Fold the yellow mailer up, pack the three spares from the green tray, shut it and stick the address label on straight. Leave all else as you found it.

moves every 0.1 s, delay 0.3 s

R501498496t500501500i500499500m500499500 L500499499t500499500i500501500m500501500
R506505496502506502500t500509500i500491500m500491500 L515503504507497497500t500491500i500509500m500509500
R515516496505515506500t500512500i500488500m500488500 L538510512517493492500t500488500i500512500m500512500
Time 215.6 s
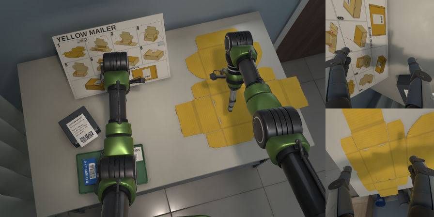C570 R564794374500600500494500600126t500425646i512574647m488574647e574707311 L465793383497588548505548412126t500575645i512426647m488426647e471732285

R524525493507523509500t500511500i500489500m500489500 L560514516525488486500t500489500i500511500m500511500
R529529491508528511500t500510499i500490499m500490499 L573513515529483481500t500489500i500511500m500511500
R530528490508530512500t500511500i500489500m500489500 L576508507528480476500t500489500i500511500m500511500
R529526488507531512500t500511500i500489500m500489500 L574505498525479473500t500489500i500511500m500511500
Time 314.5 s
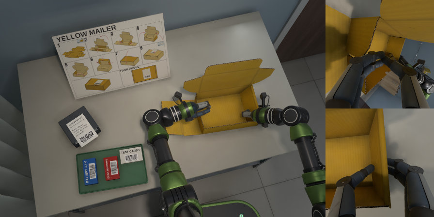C570 R596827364493588547599500515020t500482642i512519645m488519645e632769256 L546817364576559529555419520000t500510645i512502643m488502644e515763269

R503505500t500511497 Lt500498499
R504504500t500513496i500486495m500488496
R504503500
R504502501t500515494i500486494m500488496
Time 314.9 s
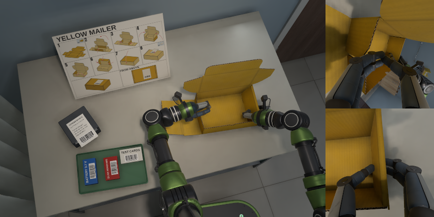C570 R597827364492585552599500515018t500481643i512517645m488516645e633769254 L546817364576559529555419520000t500511645i512502643m488502644e515763269

R504500501
R504499501t500517494i500485494
R503498501
R503497501
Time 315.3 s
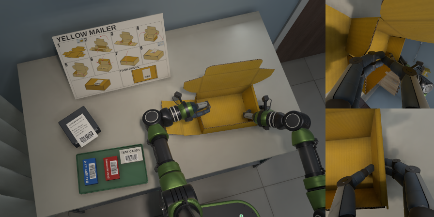C570 R597827364492585553599500516017t500480643i512515645m488515644e633769254 L546817364576559529555419520000t500510644i512502643m488502644e515763269

hold
R502498500
hold
hold
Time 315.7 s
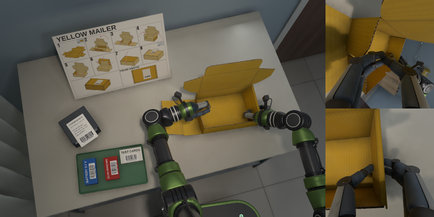C570 R598826364492585552599500516017t500480644i512514645m488514645e633769254 L546817364576559529555419520000t500510644i512502643m488502644e515763269

hold
R502499501
hold
R502498501
hold
R502498501
hold
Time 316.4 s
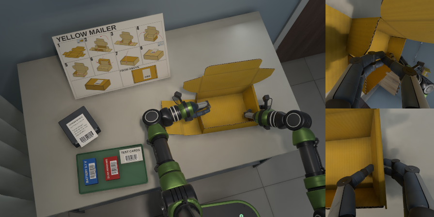C570 R598826364492585552599500515017t500480644i512514645m488514645e633769253 L546817364576559529555419520000t500510644i512502643m488502644e515763269

R503498500
hold
hold
R502499501
hold
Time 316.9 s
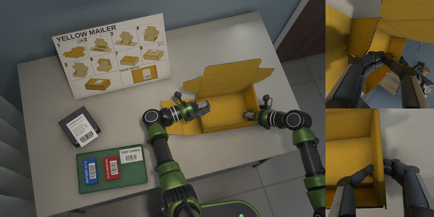C570 R598826364492585552599500516017t500480644i512514645m488514644e633769253 L546817364576559529555419520000t500510644i512502643m488502644e515763269

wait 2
R502499501
R502498501
hold
R502498501
R502498501
hold
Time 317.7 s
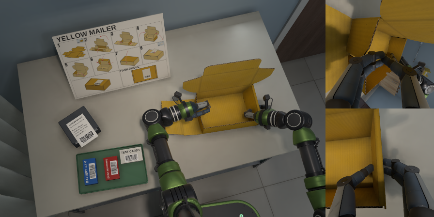C570 R598825364492585552599500515017t500480644i512514645m488514644e633769253 L546817364576559529555419520000t500510644i512502643m488502644e515763269

Li500492503
hold
hold
R503500501500500502500i500486493
R503500501499500504500
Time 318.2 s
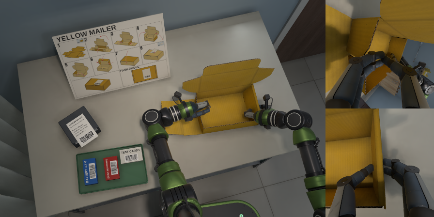C570 R598825364492585552599500515017t500480644i512514645m488514644e633769253 L546817364576559529555419520000t500510644i512502643m488502644e515763269

R503501501499500506500
R503501501499500507500
R503502501499501507500
R503501501499501507500t500520493i500485494m500488496
R503501501499501507500 Lt500499499
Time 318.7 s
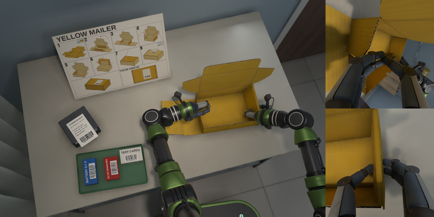C570 R598825364487585551599505516017t500480644i512513644m488514644e633769254 L546817364576559529555419520000t500510644i512502643m488502644e515763269

R503501501499500507500
R502501501
Rt500520492i500485493m500487495
R500500500500500502500 Lt500498500
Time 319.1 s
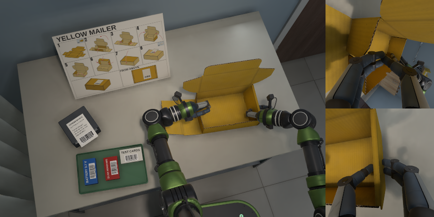C570 R598826364481584550598513515014t500481644i512512644m488513644e633769254 L546817364576559529555419520000t500511644i512502643m488502644e515763269

Ri500485493m500487495
R500500500
Rt500516493i500484493m500486495
hold
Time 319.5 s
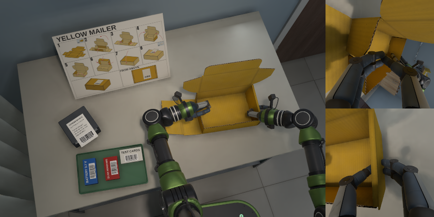C570 R599826365479584550598515515009t500485644i512510644m488512644e633769254 L546817364576559529555419520000t500511644i512502643m488503644e515763269

Rt500513495i500485493m500486495 Li500492503
hold
hold
R498500500500500499500t500510496i500489495m500491497 L501493500500500499500t500500499i500491503m500494501
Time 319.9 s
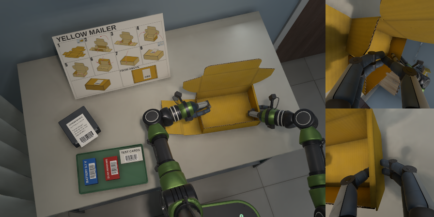C570 R599826365479584550598516515004t500488643i512508643m488510644e633769254 L546817364576559529555419520000t500511644i512502643m488503644e515763269

R498501500500500498500t500507497i500491496m500493498 L503480501501500500500t500505500i500486504m500489502
R498501499501500497500t500505499i500492497m500495499 L520471504501497499500t500510501i500482504m500484503
R499500499501500497500t500502500i500495498m500497500 L539468506501494499500t500510501i500486502m500485502
R500500497501500497500t500501500i500498499m500500501 L557475509501492498500t500506501
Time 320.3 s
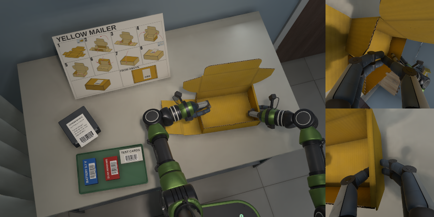C570 R599826365479584550598515515005t500487643i512508643m488510644e633769254 L546816364575559529556419520000t500511644i512496645m488499645e515764268

R501500498501500497500i500499500 L566484513501490498500t500501500i500497500
R501501499501500496500t500503499i500497500m500499500 L569492516502490497500m500498500
R500502500501500496500i500497500 L569497519502490497500t500498500
R499502500501500496500 L568500520501490498500i500501500
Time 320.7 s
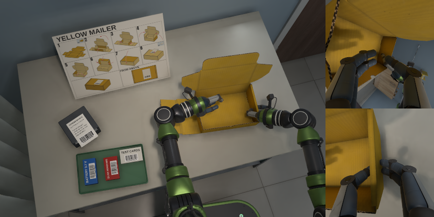C570 R598826365482584551598511515007t500485645i512508644m488510645e633769254 L561807367574558534553419524019t500520645i512483647m488485647e521766261

L567501521501490498500t500498500m500501500
R499501498500500497500 L568501522501489498500
R500502498500500496500i500496499m500498500 L564502521501490498500
R499503498501500495500 L547507515501492499500t500499500
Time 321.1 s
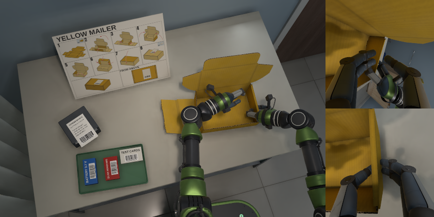C570 R598827365486585551599507515006t500485644i512509645m488510645e633769254 L583807374571556543548417528017t500518645i512484647m488484647e526766262

R499503499501500494500t500504499i500496498m500498499 L526511508
R499504499i500495498m500497499 L509514502t500499500i500501500
R499505499t500505499 L500515500
R500506499 L497515499
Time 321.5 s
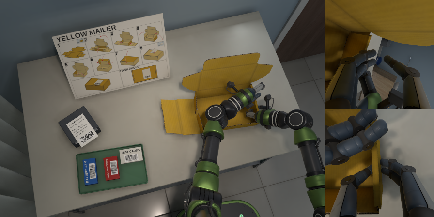C570 R598827365490585552599502515006t500485644i512508645m488509645e633769253 L600809379568555549544416532016t500517645i512484647m488485647e532764267

R500507499i500494498 L497517499m500496501
L498517500m500492502
Li500492503m500488504
Li500489504m500483506
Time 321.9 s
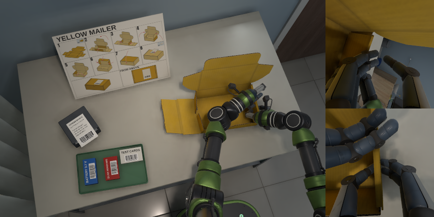C570 R598828365492585553599500515005t500486645i512509645m488509645e633769254 L600811379567554550544416532007t500517645i512491645m488494644e533763269

Li500486504m500479506
Li500484505m500477507
Li500483505m500474506
Li500481506m500472507
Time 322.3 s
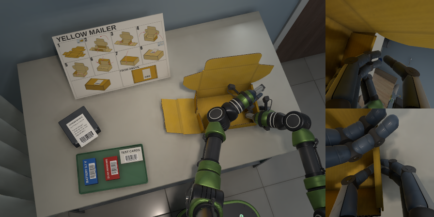C570 R598829364492585553599500515006t500486645i512509645m488509645e633769254 L599812379567555550544416532004t500517645i512494644m488498643e533763269

Li500480506m500470507
R500503500 L499514500i500479505m500469506
R500504500 L499515500i500479505m500468506
R500505500 L499517500i500479505m500467506
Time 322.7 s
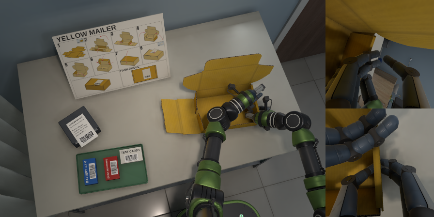C570 R598829364492585553599500515006t500486645i512509645m488509645e633769254 L599811379567555550544416532007t500517645i512491645m488495644e533763269

L499518499i500478504m500466505
R500505500 L499519499i500478504m500464505
R500505501 Li500477504m500463505
Li500477504m500462505
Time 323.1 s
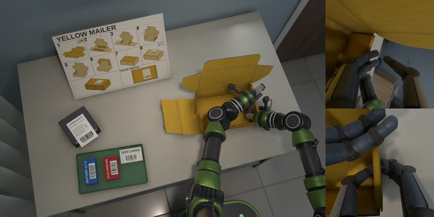C570 R598829364492585553599500515006t500486645i512509645m488509645e633769254 L599811379567554550544416532009t500517645i512489646m488493645e533763269

Li500476505m500461505
L498520499i500476504m500460504
Li500475504m500459504
L498518499m500458504
R500502500 L499504499
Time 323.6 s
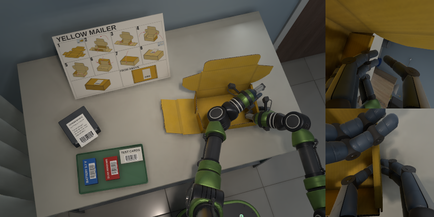C570 R598829364492585553599500515006t500486645i512508645m488509645e633769254 L600811379567554550544416532011t500517645i512487646m488490645e533763270

R500500499 L496489498i500476504m500458503
R501500499500500500500 L475486489501501501500
L449488477502501502500
L429491468503502504500i500494501m500478500
Rt500506498 L420493465503503506500i500513498m500492500
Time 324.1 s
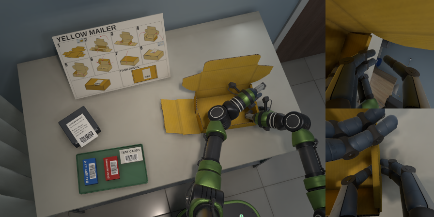C570 R598829364492585552599500515005t500485645i512508645m488508645e633769253 L600808380567555550544417533024t500517645i512474649m488476649e532764267

Ri500494498 L417492469504503508500i500519497m500524499
Rt500504499i500496499m500499500 L415494473503504509500i500518497m500532498
L415494477503504509500m500527497
L414495478502504509500i500505499m500515498
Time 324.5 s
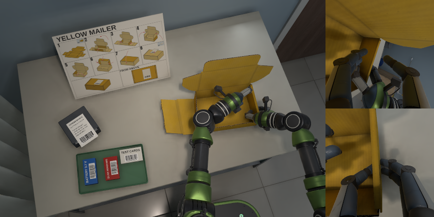C570 R598829364492585553599500515006t500485645i512508645m488508645e633769253 L578805372565557550549418529038t500517645i512470650m488453650e525768253

L414496478502504509500m500507498
L413499478502503509500
L413502478502504509500
R500500499 L414504478503504509500
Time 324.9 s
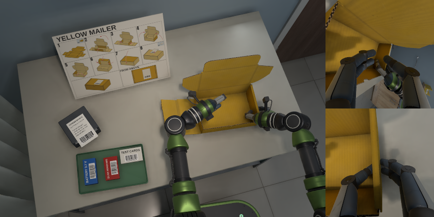C570 R599829364492585553599500515006t500485645i512508645m488509646e633769253 L551803365562561550557422524016t500517645i512484647m488483647e521768249

L414506477503504509500
L414508477502504510500
L416513477502503510500
L423522478502503510500
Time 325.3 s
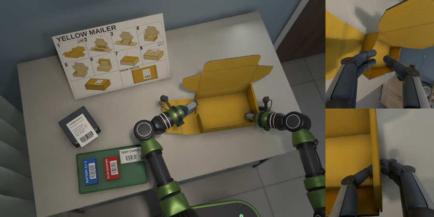C570 R599829364492585553599500515006t500485645i512508645m488509646e633769253 L524804359558564550565427519015t500517645i512484647m488485646e516768251

L447542482502504509500
L472557487502504509500
L491550492
L499531495
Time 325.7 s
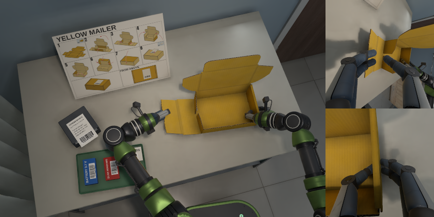C570 R598829364492585553599500515006t500485645i512508645m488509646e633769253 L498809353553568551573433514015t500517645i512484647m488485646e507766257

hold
hold
L500500499500500501500
hold
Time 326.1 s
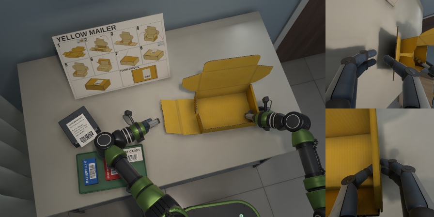C570 R598829364492585553599500515006t500485645i512508645m488509646e633769253 L493824351550570550577437511015t500517645i512484647m488485646e504764260

hold
hold
L501499499
R501500499 L501498499
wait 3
